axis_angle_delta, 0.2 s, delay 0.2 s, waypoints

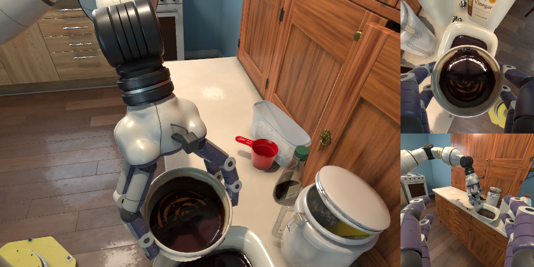R 654 -117 337, 18 98 -11, 98 -17 11, 202, tips 29 -117 235, 29 116 235, -29 116 235, -29 -116 235. L 844 298 174, 37 -19 -91, -45 -89 0, 152, tips 30 89 234, 29 -89 235, -29 -87 235, -29 85 235. Camera 993 70 631, -34 65 -67, 88 47 1

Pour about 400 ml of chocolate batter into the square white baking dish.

right position: -0.1 0.0 0.0
left position: -0.9 7.2 -0.3; rotation: -0.08 -0.40 0.91 8.2; gripper: 13.8; thumb: 0.0 -3.5 -0.1; index: 0.0 5.3 -0.4; middle: 0.0 5.2 -0.5; ring: 0.0 -5.0 -0.5
